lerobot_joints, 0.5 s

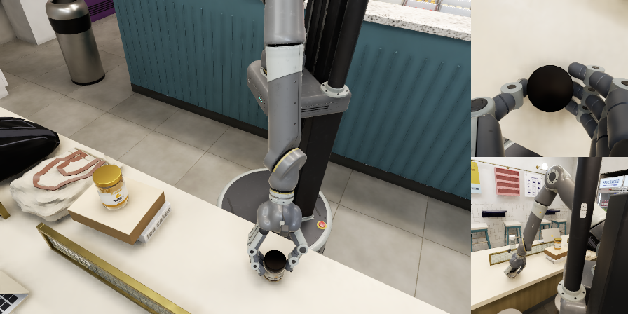R joints -59 43 11 117 37 -12 54, 274 554 798, 17 44 -88, 93 -36 0, 53, tips 0 -39 176, 30 34 178, 0 37 178, -30 35 177. Torso joints 755. Camera 513 939 1574, -22 -70 -68, -96 28 2
{"j1.pos": -58.9, "j2.pos": 43.3, "j3.pos": 11.3, "j4.pos": 117.4, "j5.pos": 37.4, "j6.pos": -12.0, "j7.pos": 54.0, "grip.pos": 35, "thumb_x.pos": 0.0, "thumb_y.pos": -38.9, "thumb_z.pos": 175.6, "index_x.pos": 30.3, "index_y.pos": 34.2, "index_z.pos": 177.6, "middle_x.pos": 0.0, "middle_y.pos": 37.3, "middle_z.pos": 178.1, "ring_x.pos": -30.3, "ring_y.pos": 34.7, "ring_z.pos": 177.4, "t1.pos": 754.9}

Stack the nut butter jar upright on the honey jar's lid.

{"j1.pos": -61.2, "j2.pos": 39.3, "j3.pos": 8.6, "j4.pos": 118.3, "j5.pos": 38.4, "j6.pos": -8.2, "j7.pos": 52.6, "grip.pos": 23, "thumb_x.pos": 0.0, "thumb_y.pos": -14.2, "thumb_z.pos": 168.9, "index_x.pos": 30.3, "index_y.pos": 20.3, "index_z.pos": 175.0, "middle_x.pos": 0.0, "middle_y.pos": 16.3, "middle_z.pos": 173.3, "ring_x.pos": -30.3, "ring_y.pos": 21.9, "ring_z.pos": 174.8, "t1.pos": 755.0}
